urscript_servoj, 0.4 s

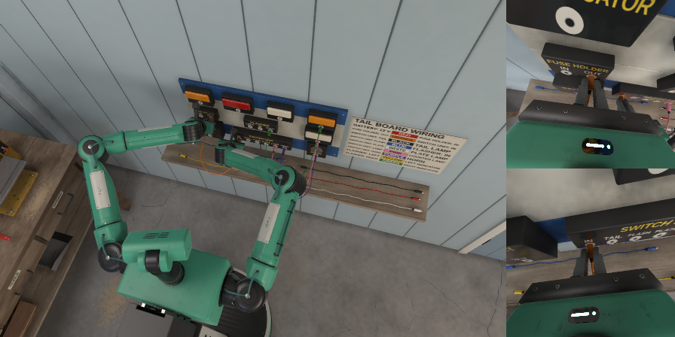R joints 105 8 -119 87 -124 59 -84, 734 30 159, 72 1 -70, 2 -100 1, 11. L joints 112 33 -111 98 -118 62 -105, 742 150 279, 71 1 -70, 0 -100 -2, 11. Torso joints 566. Base. Camera -94 -419 1713, 41 19 -89, 28 -96 -8
servoj([1.8288, 0.1320, -2.0840, 1.5138, -2.1691, 1.0281, -1.4632]) # right
rq_move(229) # right
servoj([1.9553, 0.5748, -1.9415, 1.7074, -2.0543, 1.0783, -1.8249]) # left
rq_move(229) # left
set_torso([0.566])
set_base([0.000, 0.000, 0.0000])

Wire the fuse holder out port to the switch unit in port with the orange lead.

servoj([1.8273, 0.1316, -2.0828, 1.5088, -2.1705, 1.0250, -1.4646]) # right
rq_move(255) # right
servoj([1.9530, 0.5757, -1.9407, 1.7061, -2.0628, 1.0718, -1.8229]) # left
rq_move(255) # left
set_base([0.000, 0.000, -0.0001])
